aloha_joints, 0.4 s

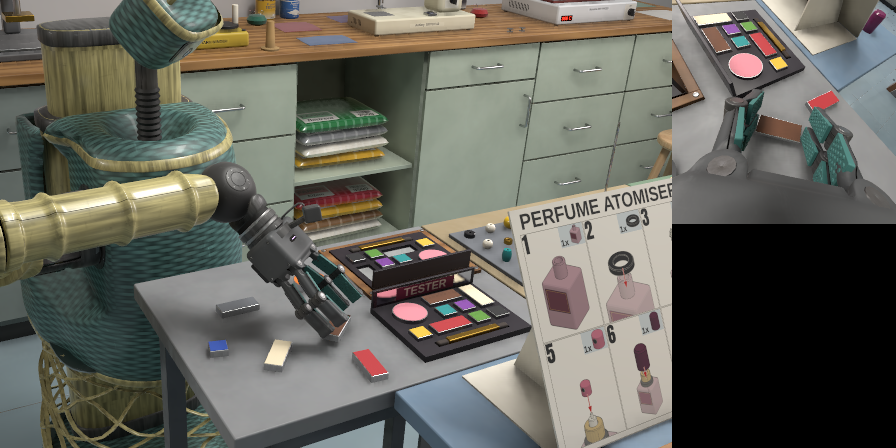R joints 116 37 91 136 71 65 71, 558 84 43, 58 48 -66, 64 -77 0, 61. Torso joints 266. Camera 1392 -482 641, -76 50 -42, 54 84 5
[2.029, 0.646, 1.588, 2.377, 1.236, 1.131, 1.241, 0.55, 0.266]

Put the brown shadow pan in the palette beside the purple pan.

[2.118, 0.468, 1.626, 2.392, 1.233, 1.341, 1.594, 0.53, 0.267]
